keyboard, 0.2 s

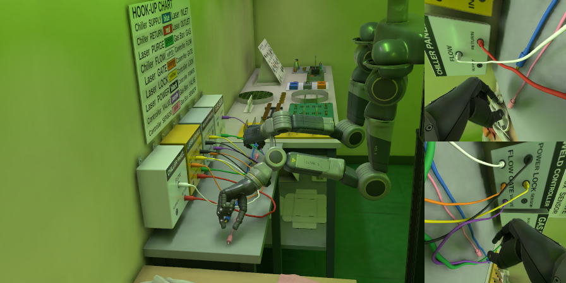R 121 659 1714, 11 71 70, -97 -6 21, 8, tips 15 30 124, 15 64 126, 6 43 74, -10 40 66, -21 39 60. L -2 678 1154, -19 71 -68, 97 5 -22, 9, tips 15 -30 124, 15 -63 126, 6 -44 74, -10 -40 66, -21 -39 59. Base. Camera 730, -3 34 94, 100 8 0

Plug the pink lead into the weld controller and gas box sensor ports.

L> f4 x1
